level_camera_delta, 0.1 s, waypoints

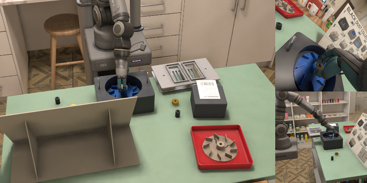R -58 887 1105, 2 100 1, -16 2 -99, 24, tips 12 22 104, 20 58 106, 6 59 105. Base. Camera 1748, 0 64 77, 100 0 0

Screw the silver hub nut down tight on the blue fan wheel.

R499500499499589502486t506530488i497483495m499485494 B500499500
